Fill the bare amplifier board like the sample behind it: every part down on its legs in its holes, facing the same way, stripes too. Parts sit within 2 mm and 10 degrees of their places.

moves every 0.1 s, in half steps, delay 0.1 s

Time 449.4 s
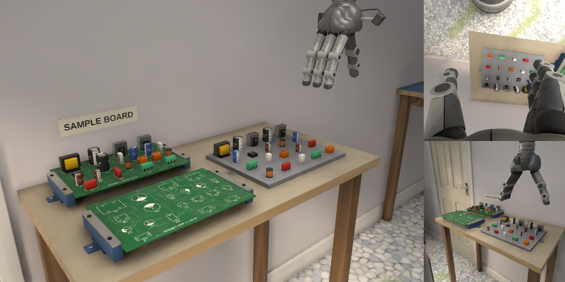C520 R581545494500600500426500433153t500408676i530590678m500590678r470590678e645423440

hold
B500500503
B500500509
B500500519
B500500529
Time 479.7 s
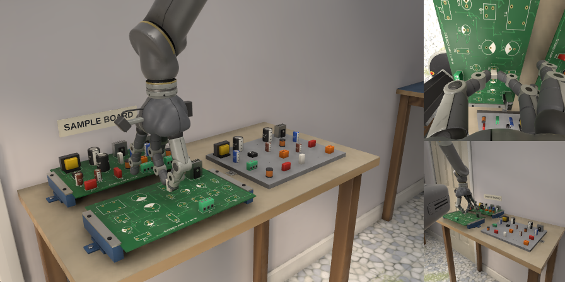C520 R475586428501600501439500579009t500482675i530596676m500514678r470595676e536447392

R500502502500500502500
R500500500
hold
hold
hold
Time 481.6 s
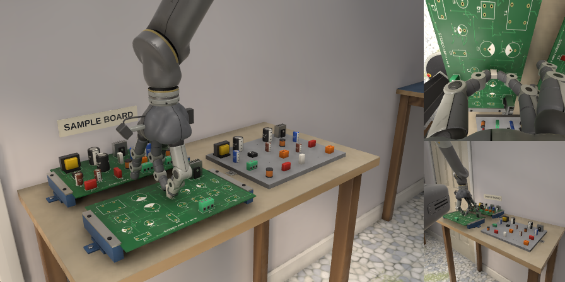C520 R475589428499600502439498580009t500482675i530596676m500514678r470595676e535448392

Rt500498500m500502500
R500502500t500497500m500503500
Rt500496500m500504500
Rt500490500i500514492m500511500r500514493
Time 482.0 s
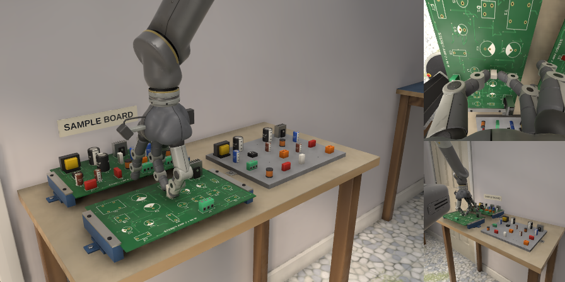C520 R475589428499600502439498580014t500479676i530596676m500517678r470595676e535448392

Rt500493500i500517490r500517491
Ri500517490m500507500r500517490
Rt500498500i500516489r500516489
R502498500i500513490r500514490
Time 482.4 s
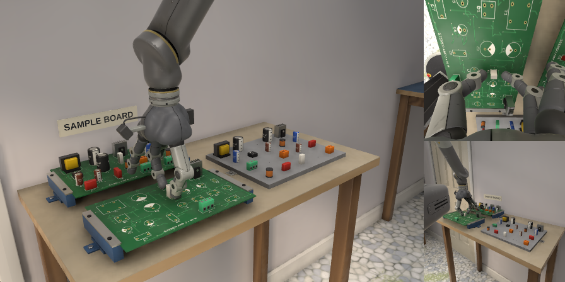C520 R475589428499600502439498580031t500472676i530612667m500526678r470611667e535448392

R505486503i500510492r500511492
R514470509500504500500
R543458527500512500500r500502498
R576454544502520500500
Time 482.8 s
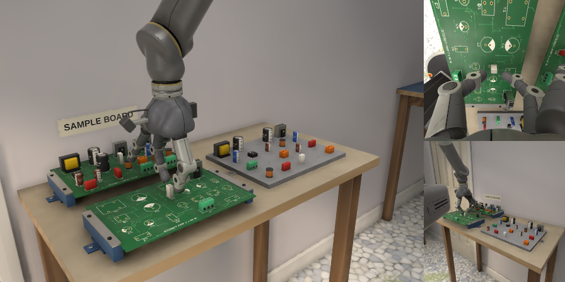C520 R478584430498600502441498581032t500472676i530624657m500526678r470623658e537446392

R601470561502526500500r500502498
R614490566502528500500r500504497
R616500568502530500500
R614502566502530500500r500502498
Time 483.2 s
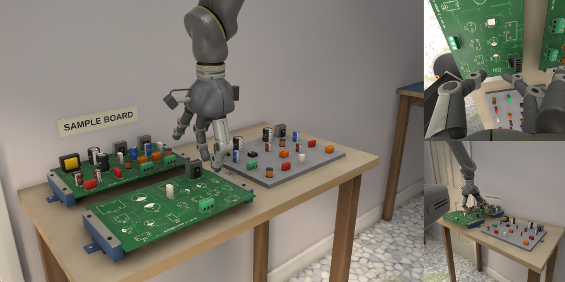C520 R501579443498600504459495591032t500472676i530625657m500526678r470623658e546434397

R616506566502528499500
R612516565502528499500
R595538557502524500500
R576552544502520499500
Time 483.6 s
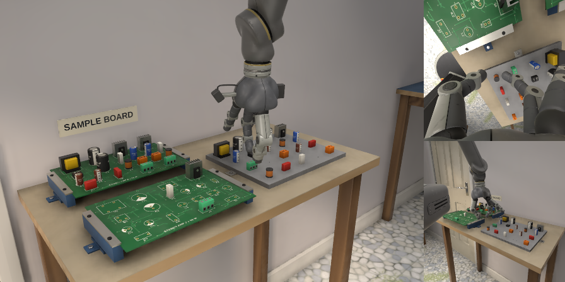C520 R526582458498600506480494598032t500471676i530624657m500526678r470625657e553429407

R545544527502512499500
R514526509
R504512501
hold
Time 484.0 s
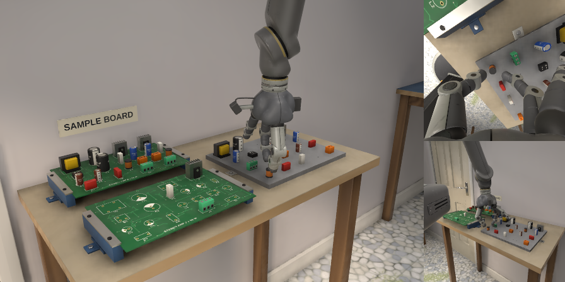C520 R534590463499600507487493599032t500471676i530624657m500526678r470625657e553433418

hold
hold
R498514500t500505500m500494500
R498526500
R500524500t500505500m500494500
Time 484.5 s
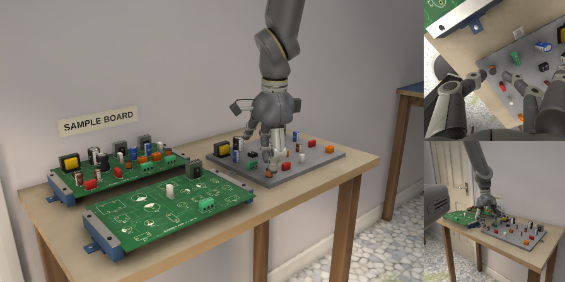C520 R534592463499600507487493599031t500472676i530624657m500526678r470625657e552434419

R500514500t500505500m500494500
Rt500505500m500494500
Rt500505500m500494500
Rt500505500m500494500
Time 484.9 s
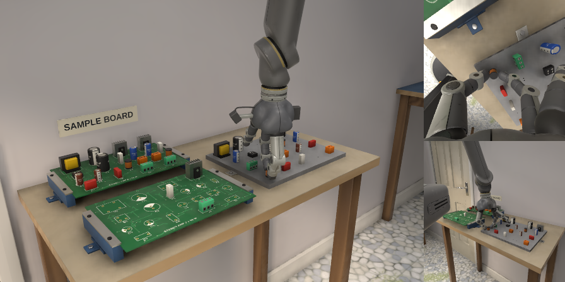C520 R534595463499600507487493599017t500478676i530624657m500518679r470625657e550436421

Rt500502499m500495498
Rt500505498i500497502m500491496r500495504
R500502500t500508496i500493506m500486493r500493506
Ri500492507r500493506
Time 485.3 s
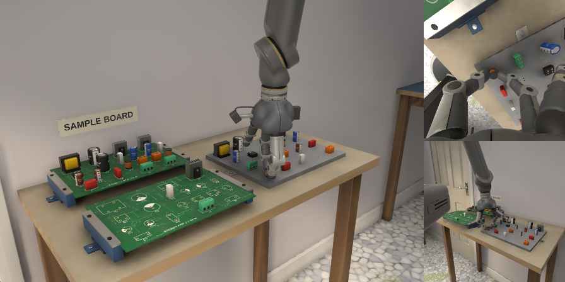C520 R534595463499600507487493599014t500479676i530622659m500516678r470622659e551436421

Rt500510497i500492506m500486495r500492506
R500494500i500492506r500492506
R500482498i500492506r500492506
R490460489t500509497i500492505r500492505
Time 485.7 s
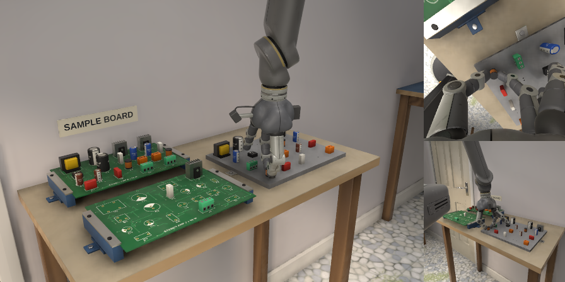C520 R534595463499600507487493599013t500480676i530613666m500516678r470613666e551436421

R471436475i500492505r500492505
R449438453i500496502r500492505
R427460434i500495503r500492505
R413486422i500495503r500493504
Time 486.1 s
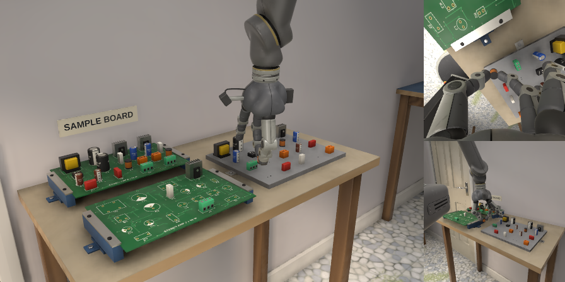C520 R526582455499600507487493599013t500480676i530605671m500516678r470604672e553429408

R412504420i500494503r500496502
R425516433
R451524456
R474524478i500497501r500498500
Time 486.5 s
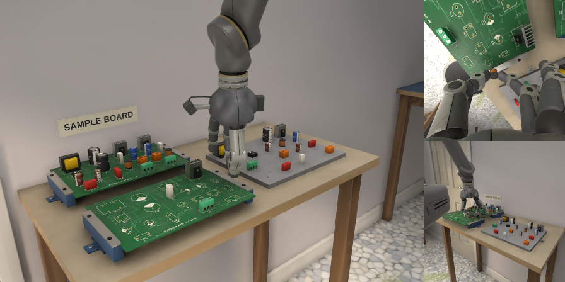C520 R508584439499600507487493599013t500480676i530599675m500516678r470599675e547433392

R492518492
R498508500i500497501r500498501
Ri500498501r500498501
hold
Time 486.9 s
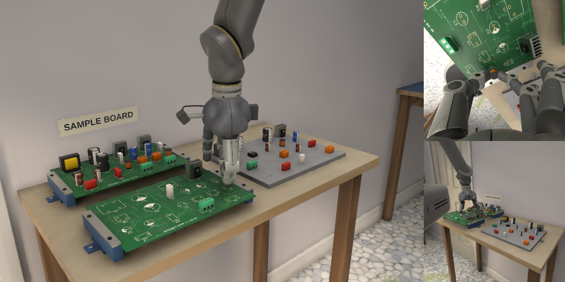C520 R506587438499600507487493599013t500480676i530596676m500516678r470597675e544437391

R502500500
hold
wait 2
R500500498
hold
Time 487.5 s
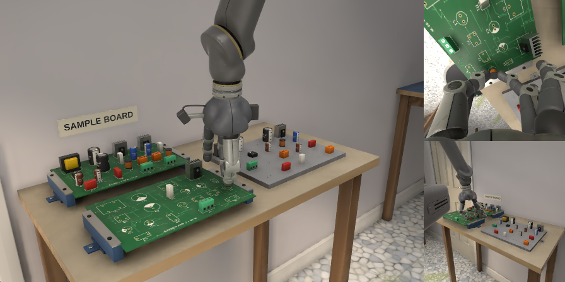C520 R506587438499600507487493599013t500480676i530595676m500516678r470595676e544437391

R500502498
hold
R502504500
R500506500
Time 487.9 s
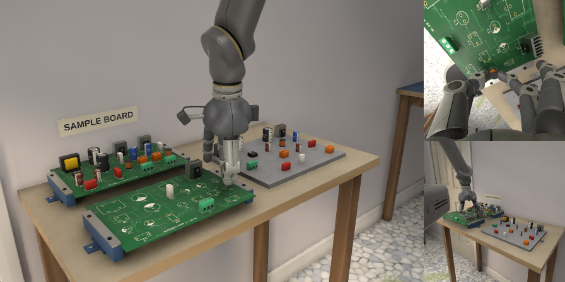C520 R506588437499600507487493599013t500480676i530595676m500516678r470595676e544437391

R500508500
R500508500
hold
hold
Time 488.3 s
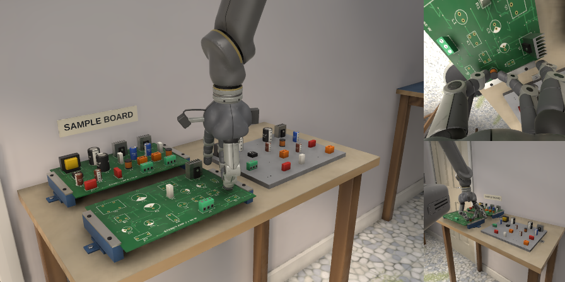C520 R507589437499600507487493599013t500480676i530595676m500516678r470595676e543438392

hold
Rt500504498m500493497
R500502500t500501500m500499500
Rt500498500m500501500
Rt500497500m500503500
Rt500496500m500504500
Rt500492500i500508496m500509500r500508496
Ri500517491r500517491
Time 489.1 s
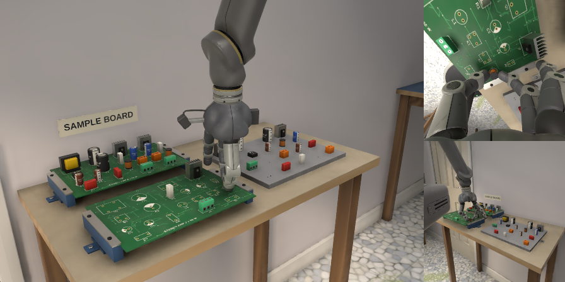C520 R507590437499600507487493599019t500477676i530595676m500519679r470595676e543438392

Rt500496500i500520488r500517490
Ri500519487r500516489
R500498500i500513490m500501499r500514489
R500488500i500510492r500512491
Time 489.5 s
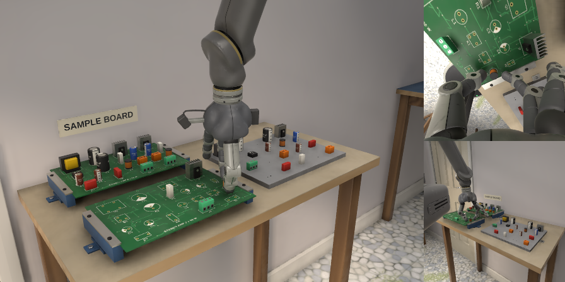C520 R507590437499600507487493599032t500471676i530614666m500527679r470612667e543438392

R501476504500502500500
R503458521498514500500r500504497e517482490
R508446543498526500500e517482496
R513460575496544499500i500501499e502496517
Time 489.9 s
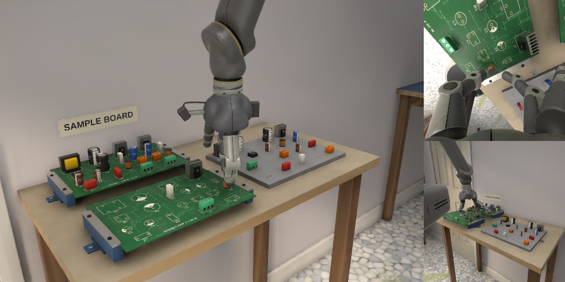C520 R507584439499600507491493599032t500471676i530624658m500527678r470624657e545435391

R517480603496560501500
R518494615496568501500
R520500616496568501500
R520510616496568501500
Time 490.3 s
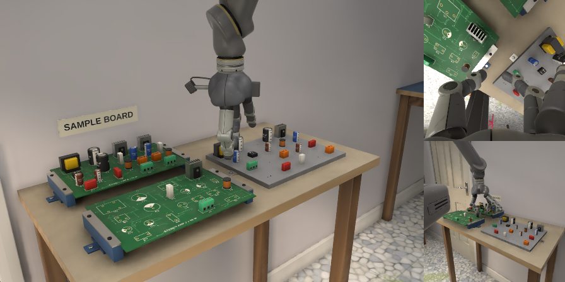C520 R510578460501600504533496594032t500471676i530624657m500527678r470625657e543438398

R519522611497566503500
R518536590499552504500
R513540560500536502500
R505530530500520500500
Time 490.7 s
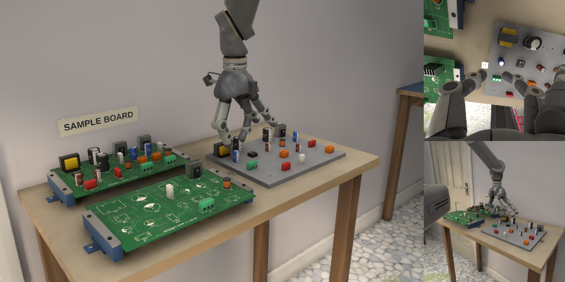C520 R515583483501600500573500568032t500471676i530625657m500527678r470625657e537449412

R502518511502506500500
hold
hold
hold
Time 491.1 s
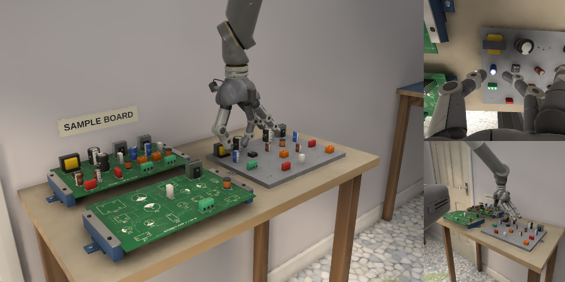C520 R516588487501600500579500561032t500471676i530625657m500527678r470625657e535454416

hold
R500516500t500506499m500496500
R500530500
R500528500t500506500m500496500
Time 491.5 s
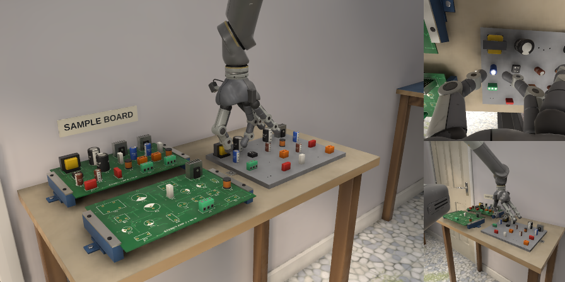C520 R516589487500600500579500561031t500472676i530625657m500526678r470625657e535454416

R500514500t500505500m500495500
R500504500t500504500
Rt500505500m500496500
Rt500505500m500495500
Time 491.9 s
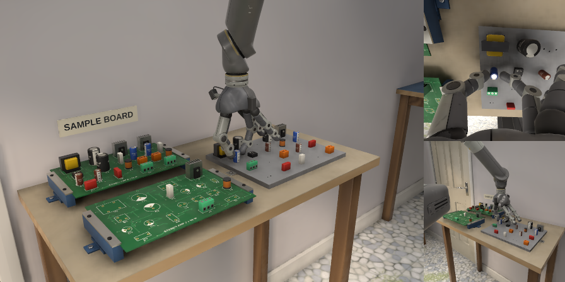C520 R516593487500600500579500561019t500479676i530625657m500521678r470625657e534457417

hold
Rt500501499m500498499
Rt500504498i500497503m500493497r500498502
R500498500t500507497i500493506m500488495r500494506
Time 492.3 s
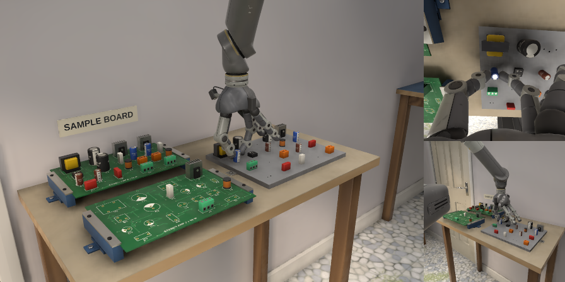C520 R515593487500600500579500561015t500481676i530625657m500519678r470625657e534457417

R500488498t500508497i500493506m500487495r500491508
R497470495500496500500t500508497i500492506r500492507
R485438478500482500500i500492506r500492506
R473416457500464500500i500492506r500492506
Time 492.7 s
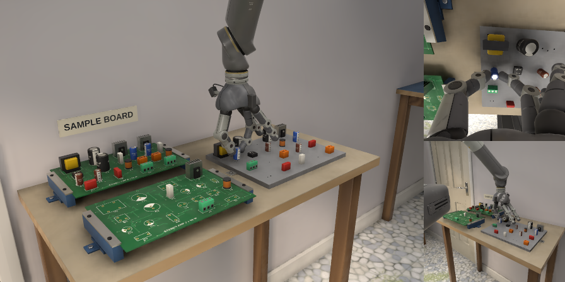C520 R515590487500600500578500562013t500482675i530618663m500518677r470617663e535454416

R461422431500444500500i500492505r500494505
R450442414498428500500i500492505
R445470409499422498500i500492505
R443492409500422498500i500492505r500497502
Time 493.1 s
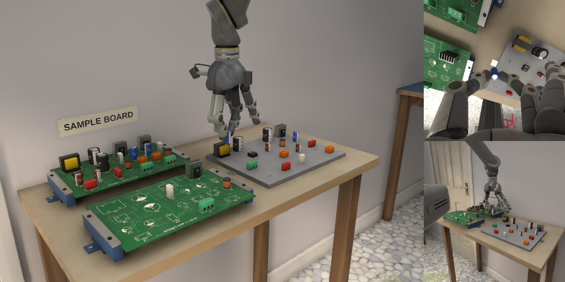C520 R507574473500600500547500588013t500482675i530608670m500518677r470608670e542441406

R443502409500424500500i500493504r500496503
R443502409498424500500
R445510409498424500500r500499500e498500475
R444522413498424500500i500498501r500502498
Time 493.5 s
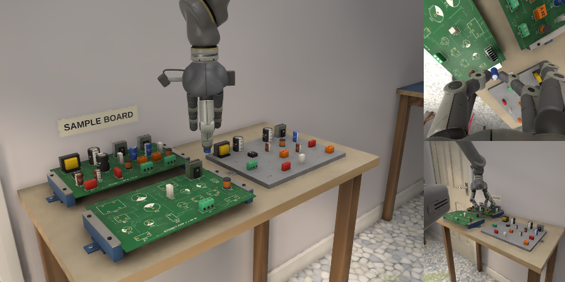C520 R494573452500600500489500599013t500482675i530600675m500518677r470606672e544437399

R454540425498436500500
R464554442500452502500
R481544467500474502500
R494526488500490500500
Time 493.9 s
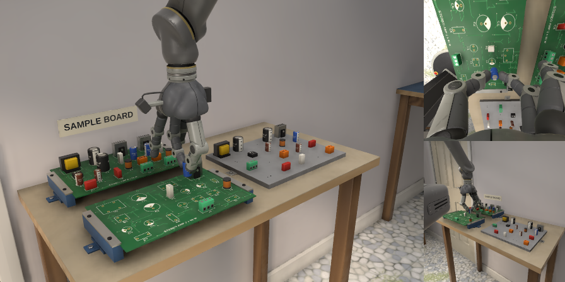C520 R484581436500600500442500582013t500482675i530598675m500518677r470602674e540441396

R500510500
hold
R500500500
hold
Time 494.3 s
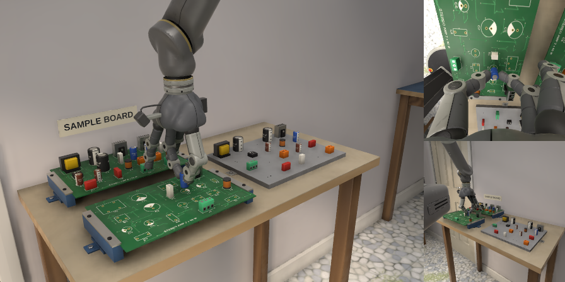C520 R483585434500600500439500579013t500482675i530598675m500518677r470602674e539443396

hold
R503502497505502505500
R503502495508502510500
R503500495506502508500
hold
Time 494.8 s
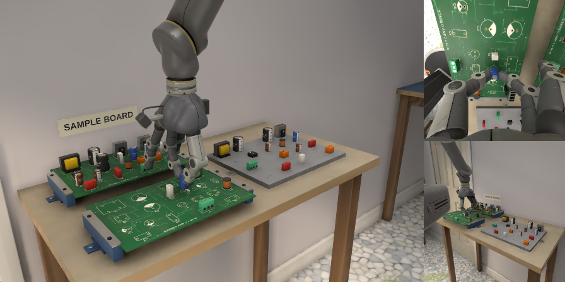C520 R483585434497600503440495580013t500482675i530598675m500518677r470602674e540442394

hold
hold
hold
hold
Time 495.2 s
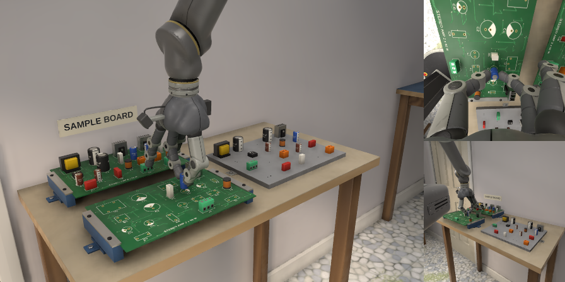C520 R483585433495600505440494580013t500482675i530598675m500518677r470602674e540441394

R500504500
R500506500
R500508500
R500508500
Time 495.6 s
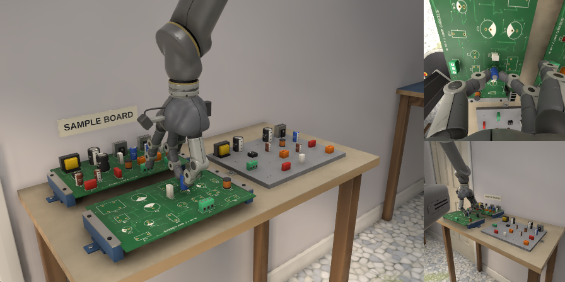C520 R483586433496600505440494580013t500482675i530598675m500518677r470602674e540442394

R500506500
R500504500
hold
hold
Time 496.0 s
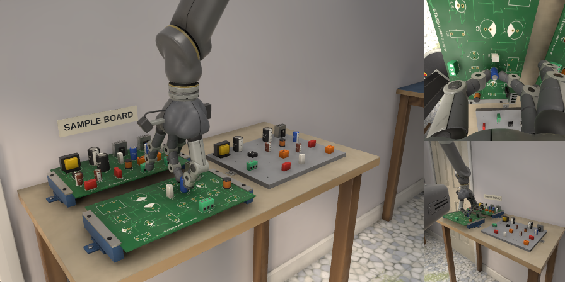C520 R483587433495600505440494580013t500482675i530598675m500518677r470602674e539443394

hold
Rt500504499m500494498r500503498
Rt500499500m500499500r500501500
R500502500t500498500m500501500
Rt500497500m500503500
Rt500496500m500504500
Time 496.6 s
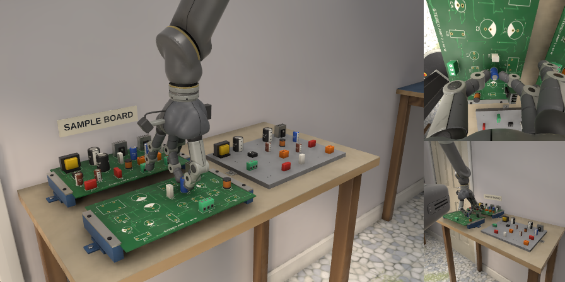C520 R483587433495600505440494580016t500480676i530598675m500519678r470602674e539443394

Rt500493500i500508496m500506500r500507496
Ri500515491r500513491
Ri500515490r500511492
R502496500t500501500i500520485m500499500r500518486
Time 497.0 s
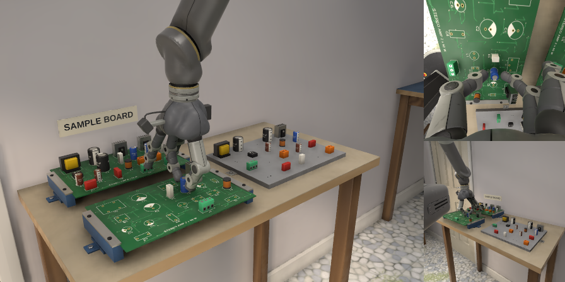C520 R483588433495600505440494580027t500474676i530607670m500525678r470610669e539443394

R502486500t500505499i500513490m500494499r500511491
R505472503t500502500i500511491m500498500r500510492
R525460516t500502499i500503497m500497499r500503497
R551454535499500498500t500499501i500502498m500501501r500502498
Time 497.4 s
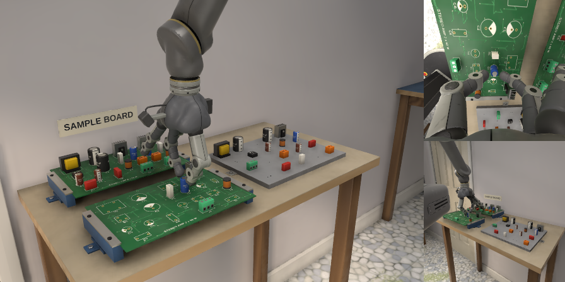C520 R484583434495600505440493580022t500476675i530623658m500522677r470623658e541441394

R580468554r500501499
R598490564499500498500
R607500568497498497500
R609500571
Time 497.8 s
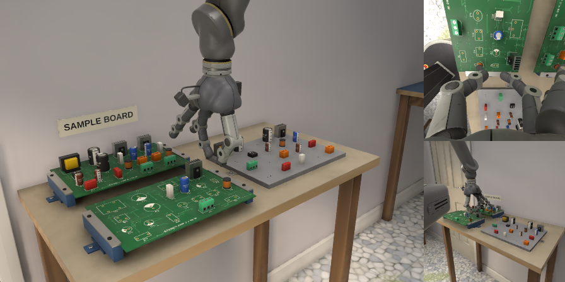C520 R503578446496600504440495580024t500475676i530624657m500523678r470625657e549432401

R609500571499500498500
R609500569499500496500
R609500569
R609500571499500498500
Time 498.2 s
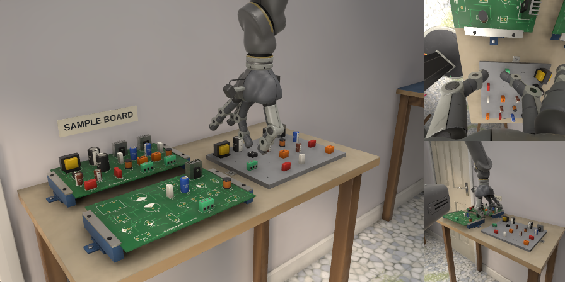C520 R528578462498600502439497579024t500475676i530624657m500523678r470625657e559426414

R609508571497500497500
R603520567
R587538557499500498500
R568552543
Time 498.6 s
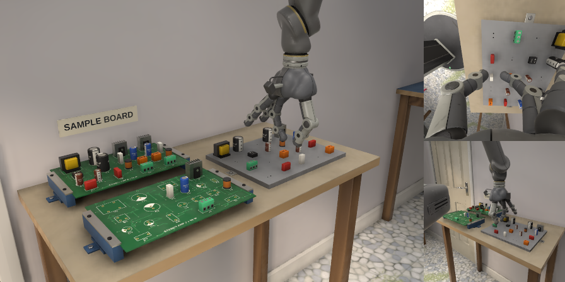C520 R551581477499600500439499579024t500475676i530624657m500523678r470625657e568425429

R539544526
R514524509
R500508500
R499502498
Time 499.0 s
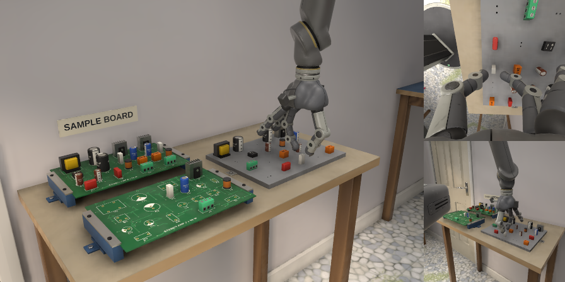C520 R559589482499600500439500579024t500475676i530624657m500523678r470625657e570431440

hold
hold
R500514500t500505500m500495500
R500528500t500506500
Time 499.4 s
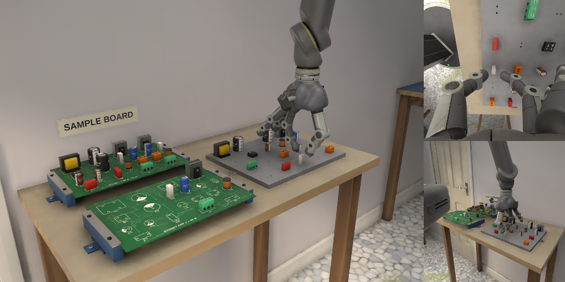C520 R558590482499600500439500579024t500475676i530624657m500522678r470625657e570431440

R500526502t500506500m500494500
R500514500t500506500m500494500
R500506498t500506500m500494500
Rt500506500m500494500
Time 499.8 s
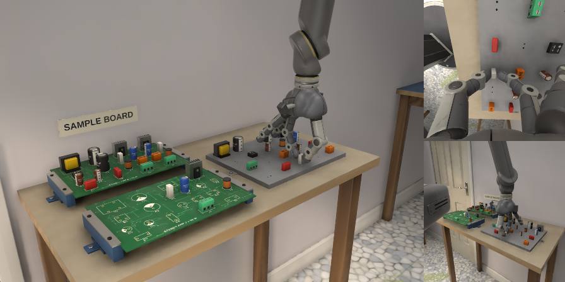C520 R558594482500600500439500579011t500482676i530624657m500516678r470625657e568434444

Rt500506500m500494500
Rt500503498i500499501m500495497r500499501
Rt500506497i500494505m500490495r500494505
Rt500508496i500493506m500485493r500493506
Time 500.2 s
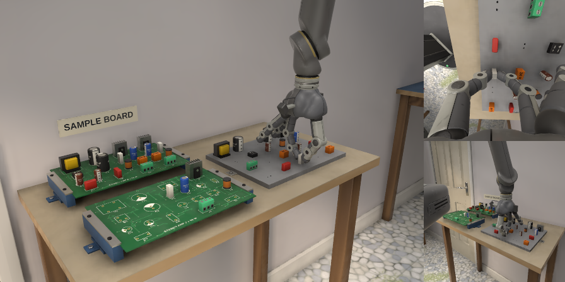C520 R558594482500600500439500579006t500484677i530624657m500514679r470625657e568434444

R500498500i500492506m500486494r500493506
R500486500t500509496i500492506m500486494r500492506
R495468497500496498500i500492506r500492506e495482470
R475440484500482498500i500492505r500492506e497462442
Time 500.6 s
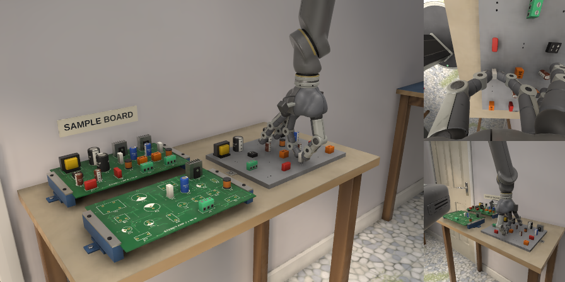C520 R558592482500600500439500579005t500485676i530615665m500513678r470615665e569434443

R450416470500464500500i500492505r500492505e508450424
R427422454500444500500i500492505r500492505
R406444443500428500500t500508497i500492505r500493504
R397472441499422498500i500492505r500493504
